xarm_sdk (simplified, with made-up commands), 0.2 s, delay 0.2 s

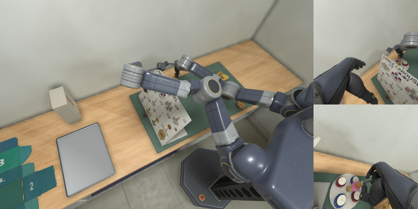R 689 -36 174, 0 -1 -100, 79 -61 0, 11, tips 17 28 107, 18 64 107, 6 43 68, -10 41 60, -22 40 55. L 602 291 417, 2 -23 -97, -93 35 -10, 96, tips 15 12 123, 21 -106 124, 4 -106 125, -13 -107 122, -28 -104 102. Base. Camera 198 537 981, 39 -33 -86, -60 -80 4
right.set_servo_cartesian([688.8, -35.7, 173.9, 179.8, 0.3, 52.5])
right.set_gripper_position(95)
right.move_thumb(17.1, 28.0, 106.9)
right.move_index(17.6, 64.1, 107.4)
right.move_middle(6.5, 43.4, 67.6)
right.move_ring(-10.2, 41.4, 60.4)
right.move_little(-22.0, 40.2, 54.5)
left.set_servo_cartesian([601.6, 290.7, 417.4, -174.0, -11.9, -111.9])
left.set_gripper_position(850)
left.move_thumb(15.1, 12.0, 123.1)
left.move_index(21.1, -105.7, 124.2)
left.move_middle(4.0, -106.2, 125.3)
left.move_ring(-12.5, -106.9, 121.6)
left.move_little(-28.1, -104.4, 102.2)
base.move(0.0, 0.0, 0.0)

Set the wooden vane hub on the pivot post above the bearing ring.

right.set_servo_cartesian([688.4, -36.1, 212.1, 179.9, 0.3, 52.5])
right.set_gripper_position(120)
right.move_thumb(17.1, 26.3, 106.4)
right.move_index(17.1, 67.0, 107.8)
right.move_middle(6.5, 43.4, 73.6)
right.move_ring(-10.2, 40.4, 64.4)
right.move_little(-22.0, 40.2, 57.5)
left.set_servo_cartesian([601.4, 290.9, 417.5, -174.0, -11.9, -111.9])
